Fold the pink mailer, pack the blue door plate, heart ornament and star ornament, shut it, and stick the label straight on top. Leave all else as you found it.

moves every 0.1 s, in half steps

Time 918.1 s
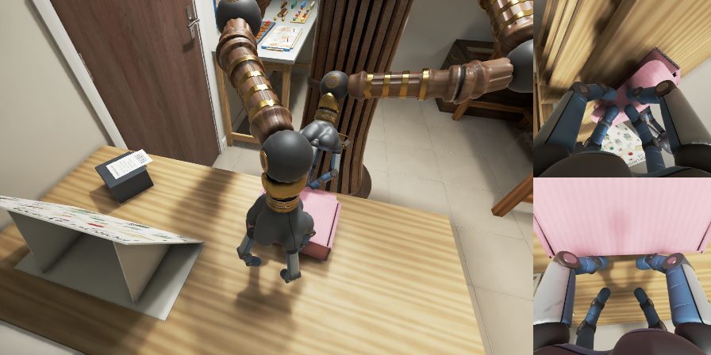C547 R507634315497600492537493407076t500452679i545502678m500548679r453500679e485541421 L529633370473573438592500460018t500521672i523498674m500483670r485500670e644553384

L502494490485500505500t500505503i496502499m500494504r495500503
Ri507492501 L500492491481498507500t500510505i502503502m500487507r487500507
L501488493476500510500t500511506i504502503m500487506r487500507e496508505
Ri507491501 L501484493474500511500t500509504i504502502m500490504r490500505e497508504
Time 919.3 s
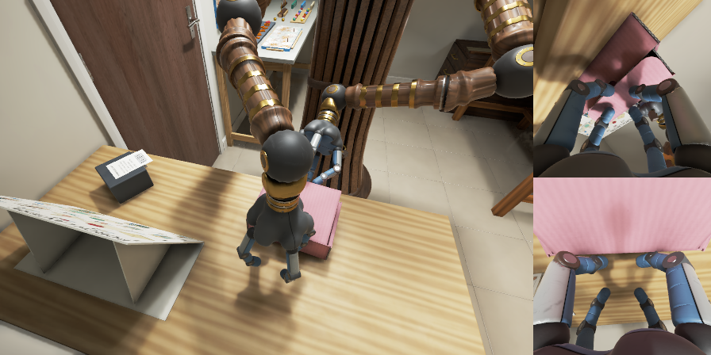C547 R507634315497600492537493407076t500452679i548499679m500548679r453500679e485541421 L528623365463538415592500460043t500530676i532500678m500467678r469500678e642557386

Ri505495501 L495480482492500502500i491500497m500506497r506500497
L495482485498500501500t500501501i494501498m500501500r501500500
Ri504496501 L495490487505500497500t500504502i498501499m500496501r497500501
L495500487513500495500t500505502i500501500m500495502r495500502e502480490
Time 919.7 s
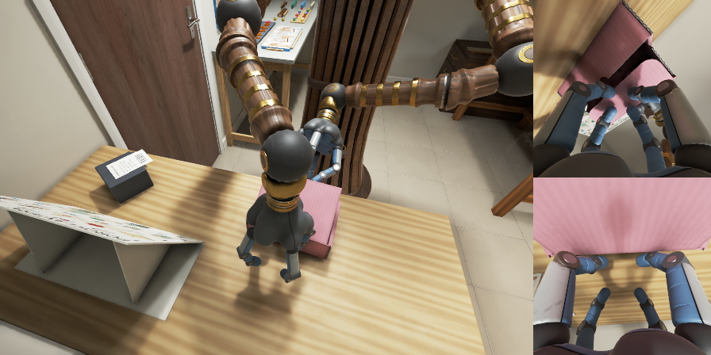C547 R507634315497600492537493407076t500452679i549498680m500548679r453500679e485541421 L527620363463537415592500460036t500527675i529499677m500471676r474500676e642555386

L495508487521500492500t500511503i507501501m500491502r490500502
Ri504496500 L498512487521500492500t500516503i514501501m500488502r484501503
L502516490512500494500t500516503i515500502m500488502r482501504
Ri505494500 L504518494507500496500t500513502r481500505
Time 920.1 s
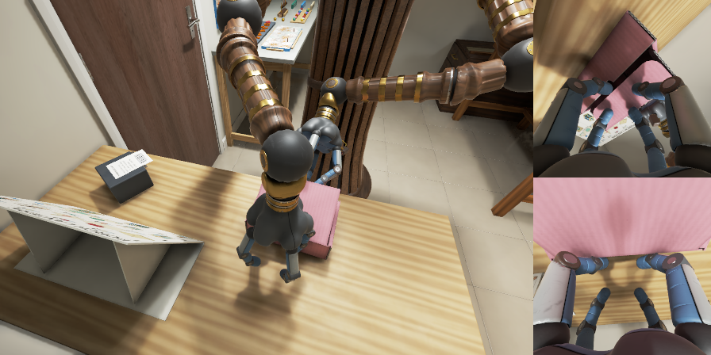C547 R507634315497600492536493407075t500453679i547501679m500548679r453500679e485541421 L526621362465548419592500460056t500537677i537500678m500461678r470500674e642553385

R504500507500498500500t500498500i506493500 L504522495505500497500t500509502r481501506
L504522494507500496500t500503501i502500500r481501507
Ri507492500 L503522492509500495500t500499500r481501507
Rt500497501i508491501 L502518490515500495500r481501508
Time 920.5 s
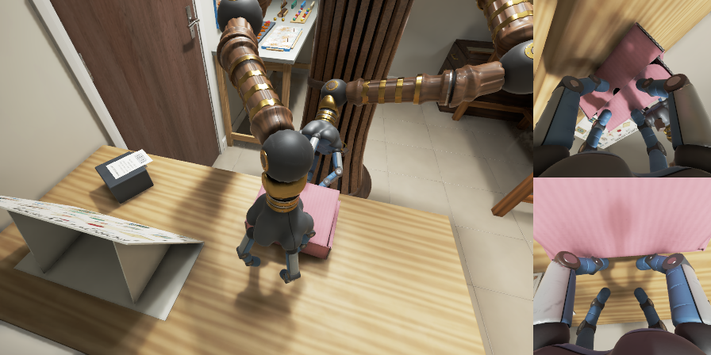C547 R507634315497600492536493407074t500454678i545502678m500548679r453500679e485541421 L527626364465551421591500460071t500547679i544500679m500456679r461499675e643554385

Rt500496501 L501512488524498490500r480502508
R505502509i509490501 L503504487533498485500t500499500r479502508e501470488
Rt500494501i510490501 L502502486538498483500r477502508e501460484
Rt500494502i510489502 L502500486540500482500r475502508e499460485
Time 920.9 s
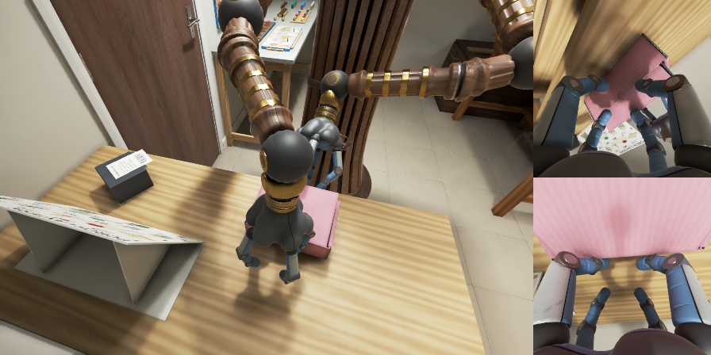C547 R506634315497600492536493407073t500455678i545502678m500548679r453500679e486541421 L528627366470568433592500460070t500545679i545500679m500456679r464499675e643550383

Rt500493502i511489502 L503498487540500482500r472502509e496464488
Ri511488502 L503498487540498482500r468502509e493468490
Ri512488501 L501498488540498482500r465503509e487472491
Rt500493501i512488501 L501498488541498484500r462503509e485476492
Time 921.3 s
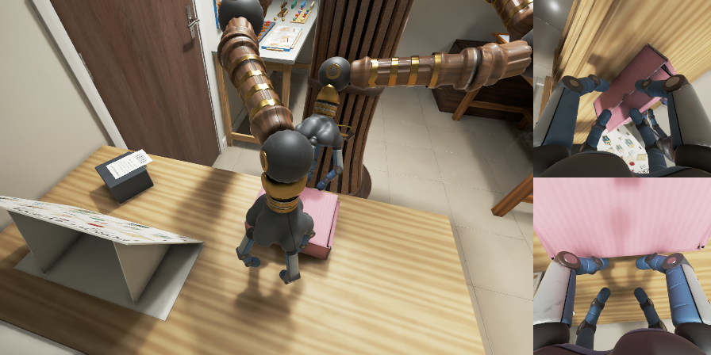C547 R506634315497600492536493407075t500454679i546501679m500548679r453500679e486541420 L528627368480586453592500460070t500545679i545500679m500456679r466499676e642544381

L501498488539498485500r460504509
L502498486538498483500r459504508
Rt500495501i512490501 L500500487538500483500r467503505
Rt500503500i504497501 L498502501536500486500r513499497
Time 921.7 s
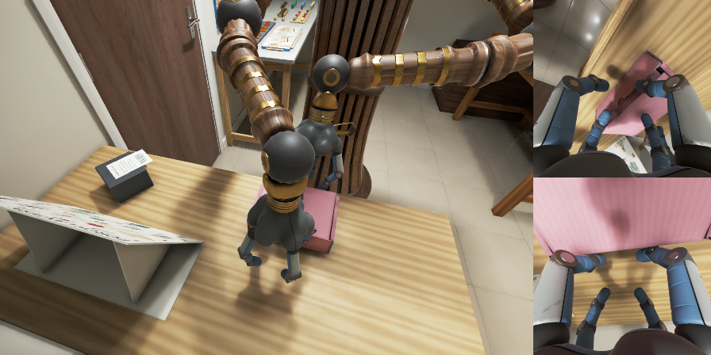C547 R507635316497600492537494407081t500447680i556491680m500548679r453500679e485541421 L529628367491597478592500460070t500545679i545500679m500456679r428502684e638541380

Rt500505499i500500501 L499504503530500489500r525498495
Ri496503500 L501506502522500491500t500497499i495500499m500504499r506498498
Ri493506499 L501506502513500495500t500499500i500501500m500499500r497499498
Ri492508499 Lt500501500i501500500m500499500r514499497
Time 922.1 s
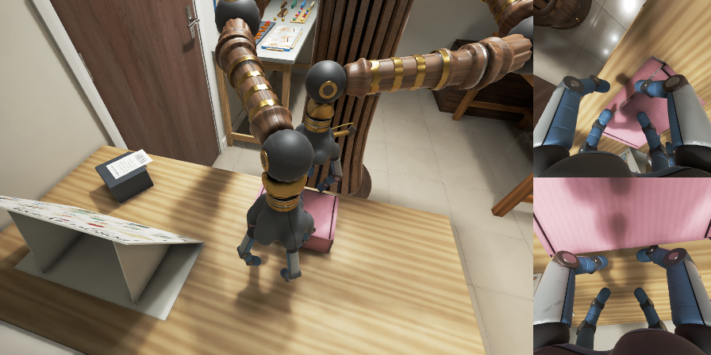C547 R507634316497600492537493407076t500452679i554493680m500548679r453500679e484541421 L529628367497600495592500461067t500544678i543500678m500457678r442500681e633541381

Ri494507499 L502506504502500499500r519499496
Lr519499496
Lr504500499
Lt500501501r497500501
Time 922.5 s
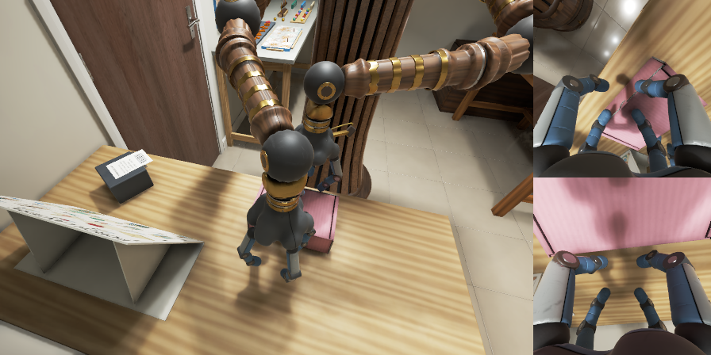C547 R507634316497600492537493407076t500452679i549500679m500548679r453500679e484541421 L529628367499600495592499460069t500544678i545500679m500455679r460500677e633541381

hold
Lt500502501
R498496505 Lt500502502
hold
